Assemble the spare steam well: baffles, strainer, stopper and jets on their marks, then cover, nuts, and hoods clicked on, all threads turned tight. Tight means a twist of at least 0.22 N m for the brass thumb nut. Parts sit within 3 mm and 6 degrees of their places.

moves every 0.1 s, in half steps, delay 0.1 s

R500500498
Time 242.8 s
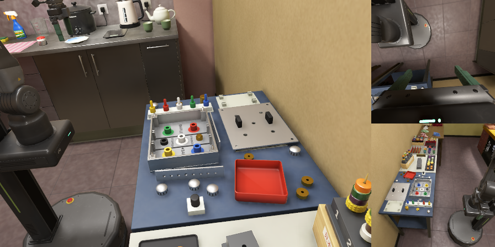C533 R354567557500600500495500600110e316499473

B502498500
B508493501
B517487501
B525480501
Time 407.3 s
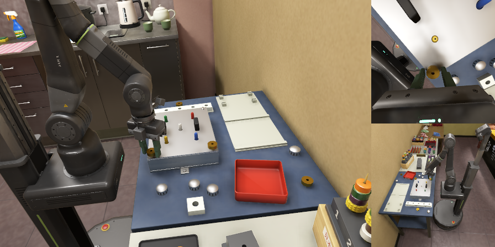C533 R459637417500600500594500465041e411500431

R500500502500388500500
R500500500500388500500
R500500500500388500500
R498500500500388500500
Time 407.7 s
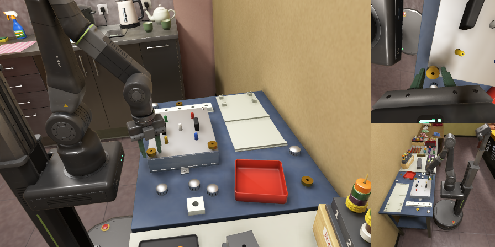C533 R459637417500600500589500546041e411500431

R498500500500388500500
R500500500500388500500
R500500500500388500500
R500500500500388500500
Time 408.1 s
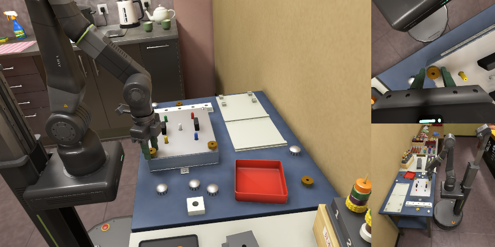C533 R459637417500600500535500594041e411500431

R500500500500388500500
R500500500500388500500
R500498500500388500500
R500498500500388500500
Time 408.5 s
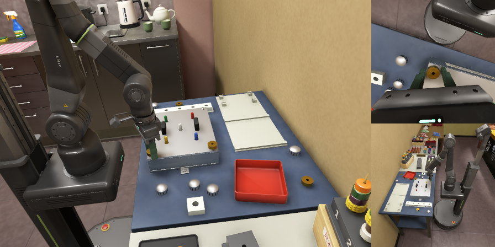C533 R459637417500600500454500589041e411500431

R500500500500388500500
R498500500500388500500
R498500500500388500500
R498500500500388500500
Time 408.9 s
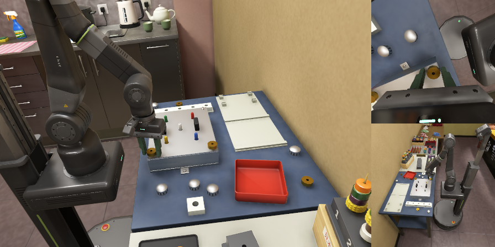C533 R459637417500600500401500516041e411500431

R500500500500388500500
R500500500500388498500
R500500502500388498500
R500500502500390500500
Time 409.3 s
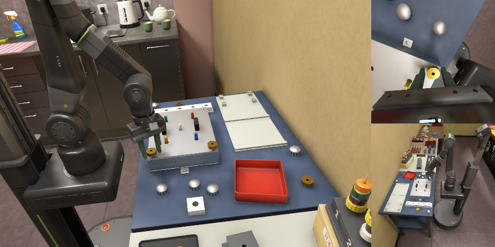C533 R459637417500600500422500438041e411500431

R500500500500396500460
R500500500500430500500
R498498500500470500500
hold
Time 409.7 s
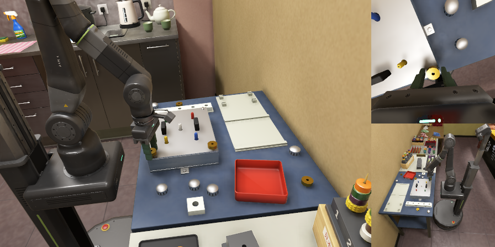C533 R459637417500600500477500403041e411500431

R500500500
hold
R500500500500500500500
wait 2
R500500500500546500500
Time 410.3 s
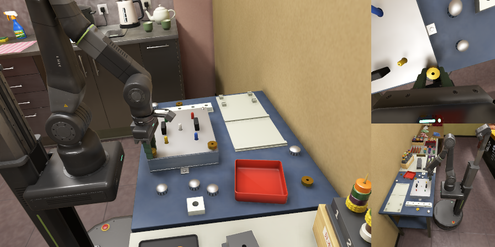C533 R459637417500600500484500401032e411500431

R500500500500592500500
R500500500500610500500
R500500500500612500500
R500500500500614500500
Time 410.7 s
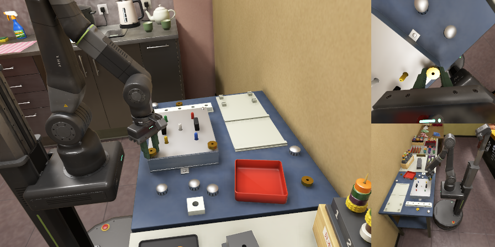C533 R459637417500600500436500423032e411500431

R500500500500612500500
R500500500500612500500
R500500500500612500500
R500500500500612500500
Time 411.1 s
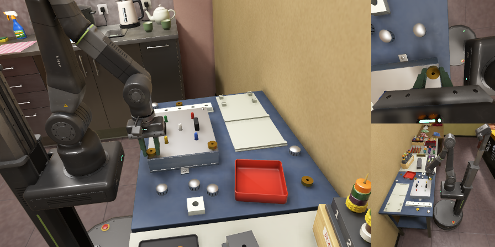C533 R459637417500600500400500507032e411500431

R500500500500612500500
R500498500500614500500
R500498500500614500500
R500498500500612500500
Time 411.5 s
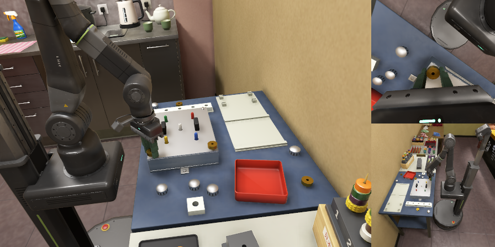C533 R459637417500600500439500579032e411500431

R500498500500612500500
R500498500500612500500
R500498500500612500500
R500498500500612500500
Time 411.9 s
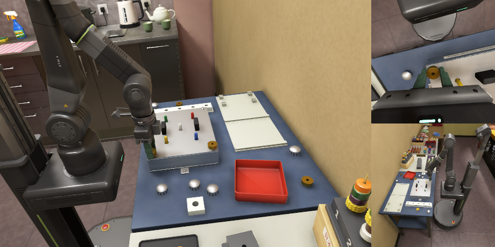C533 R459637417500600500517500599032e411500431

R500498500500612500500
R500498500500612500500
R500498500500614500500
R500498500500614500500
